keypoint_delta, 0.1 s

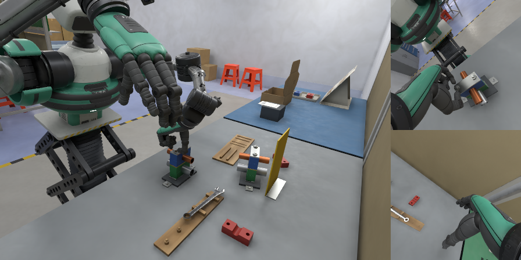R -70 122 349, 0 100 0, 82 0 -58, 96, tips 15 -12 123, 21 106 124, 4 106 125, -13 107 122, -28 104 102. L -46 372 636, 0 100 0, 79 0 -62, 12, tips 17 -28 106, 17 -65 108, 7 -44 65, -10 -41 57, -22 -41 52. Base. Camera 483, 2 42 91, 100 -6 0

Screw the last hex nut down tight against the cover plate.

R500500500t500500500 L502499499510501513488501488t500500500i500499500m500500506r500500505l500501504 B500500500
